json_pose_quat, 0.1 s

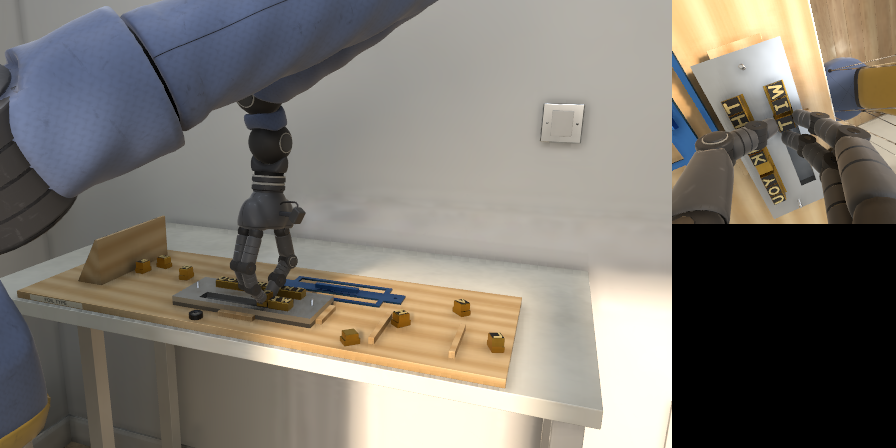R 611 -167 59, -16 -2 -99, -94 30 15, 9, tips 0 -18 176, 15 19 178, -15 8 176. Base. Camera -232 -723 447, 87 42 -26, 44 -90 1
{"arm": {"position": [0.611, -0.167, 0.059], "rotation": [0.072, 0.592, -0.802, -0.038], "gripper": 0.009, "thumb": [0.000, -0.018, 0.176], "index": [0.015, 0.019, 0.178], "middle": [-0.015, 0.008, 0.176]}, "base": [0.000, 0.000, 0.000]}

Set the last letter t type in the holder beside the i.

{"arm": {"position": [0.609, -0.167, 0.058], "rotation": [0.042, 0.594, -0.803, -0.020], "gripper": 0.000, "thumb": [0.000, -0.015, 0.174], "index": [0.015, 0.014, 0.177]}}
